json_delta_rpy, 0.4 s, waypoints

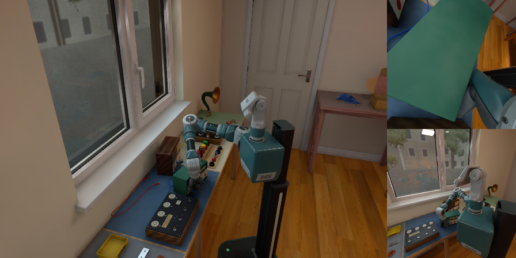R 380 -109 28, 34 23 -91, -69 -60 -41, 0, tips 18 36 105, 19 55 108, 7 45 62, -10 43 55, -22 42 51. Base. Camera 612 1136 1084, -17 -88 -45, -98 20 -1

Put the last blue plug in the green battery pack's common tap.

{"arm": {"position": {"x": -1.2, "y": 1.2, "z": -0.5}, "rotation": {"roll": 0.1, "pitch": 0.1, "yaw": 0.0}, "thumb": {"thumb_x": 2.3, "thumb_y": 8.9, "thumb_z": -4.0}, "index": {"index_x": 2.0, "index_y": -9.1, "index_z": -5.0}, "middle": {"middle_x": 0.0, "middle_y": 0.0, "middle_z": -0.1}, "ring": {"ring_x": -0.4, "ring_y": -0.6, "ring_z": 0.6}, "little": {"little_x": 1.1, "little_y": -0.1, "little_z": -0.5}}}
